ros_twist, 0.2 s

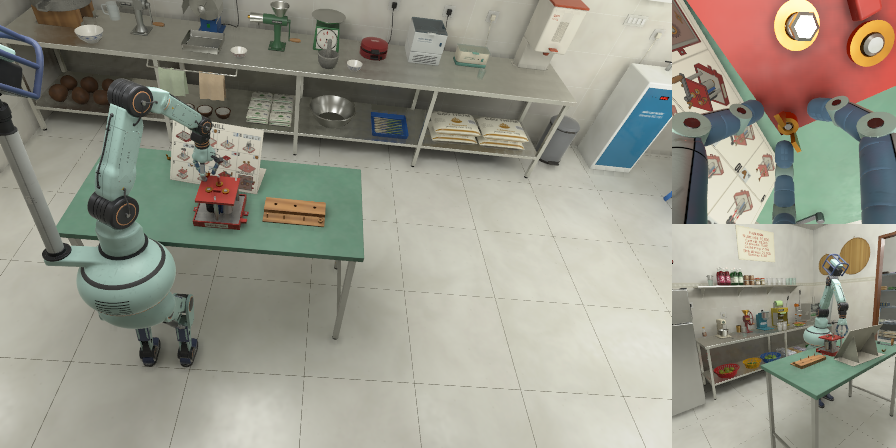R 362 -228 165, -2 -1 -100, -48 88 0, 42, tips 0 -28 147, 27 16 147, -24 14 147. Base. Camera -1085 -600 1437, 68 -11 -73, -4 -99 11

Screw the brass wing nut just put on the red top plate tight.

twist: {linear: {x: 0.000, y: 0.000, z: 0.000}, angular: {x: 0.00, y: 0.00, z: 0.00}}
gripper: {position: 0.046}
thumb: {thumb_x: 0.000, thumb_y: 0.000, thumb_z: 0.000}
index: {index_x: -0.011, index_y: -0.004, index_z: 0.001}
middle: {middle_x: 0.000, middle_y: 0.000, middle_z: 0.000}
cmd_vel: {linear: {x: 0.000, y: 0.000}, angular: {z: 0.00}}
